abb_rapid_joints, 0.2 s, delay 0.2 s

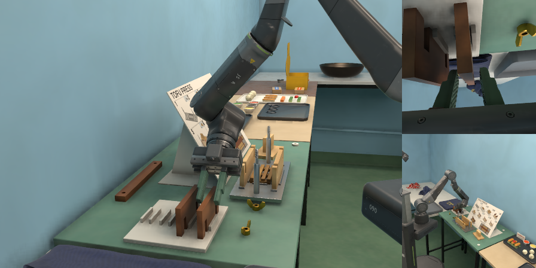R joints 32 54 84 61 66 -132, 538 -124 72, 37 71 -60, -88 47 0, 28. Torso joints 491. Base. Camera 698 679 438, -17 -95 -26, -98 19 -3
MoveAbsJ [31.7,53.9,83.7,60.8,65.9,-132.3], vmax, fine, tool0;
g_MoveTo 28.3;
Set_torso [490.9];
Set_base [0.0,0.0,0.0];

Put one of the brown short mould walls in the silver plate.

MoveAbsJ [31.1,54.7,83.6,61.4,65.2,-132.9], vmax, fine, tool0;
